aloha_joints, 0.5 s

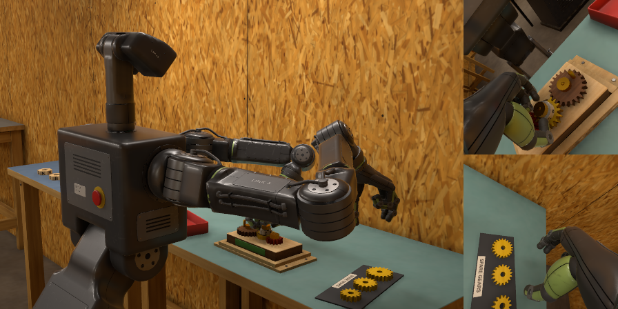R joints 78 85 -62 124 -115 83 -122, 427 -395 1041, 3 -1 -100, 94 -35 4, 67, tips 15 6 124, 24 88 125, 6 88 125, -10 40 66, -21 39 59. L joints 86 -12 -91 41 112 -115 -138, 438 -53 924, -1 -1 -100, 96 -29 0, 19, tips 17 -23 106, 17 -71 108, 6 -44 74, -10 -40 66, -21 -39 60. Torso joints 404. Base. Camera -696 -1158 1453, 66 72 -20, 74 -67 0
[1.497, -0.217, -1.596, 0.723, 1.953, -2.010, -2.415, 0.20, 0.017, -0.023, 0.106, 0.017, -0.071, 0.108, 0.006, -0.044, 0.074, -0.010, -0.040, 0.066, -0.021, -0.039, 0.060, 1.363, 1.491, -1.087, 2.172, -2.013, 1.446, -2.129, 0.69, 0.015, 0.006, 0.124, 0.024, 0.088, 0.125, 0.006, 0.088, 0.125, -0.010, 0.040, 0.066, -0.021, 0.039, 0.059, 0.404, 0.000, 0.000, 0.000]

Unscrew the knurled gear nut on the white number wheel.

[1.497, -0.216, -1.594, 0.726, 1.954, -2.008, -2.411, 0.06, 0.017, -0.029, 0.107, 0.018, -0.062, 0.108, 0.006, -0.043, 0.073, -0.011, -0.040, 0.066, -0.020, -0.039, 0.060, 1.363, 1.493, -1.087, 2.172, -2.012, 1.446, -2.129, 0.69, 0.015, 0.006, 0.124, 0.024, 0.088, 0.125, 0.006, 0.088, 0.125, -0.010, 0.040, 0.066, -0.021, 0.039, 0.059, 0.404, 0.000, 0.000, 0.000]
